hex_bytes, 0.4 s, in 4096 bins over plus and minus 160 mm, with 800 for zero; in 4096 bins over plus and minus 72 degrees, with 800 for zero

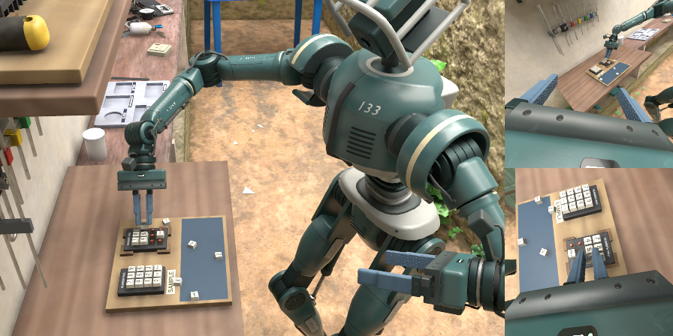R -240 827 895, 6 78 -62, -100 0 -10, 14. L 201 543 498, -84 30 46, 55 44 71, 110. Base. Camera 900, 2 60 80, 100 -3 0

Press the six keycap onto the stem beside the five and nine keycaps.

7B58028647FC7ED80EEB0800800800800800800000800800800
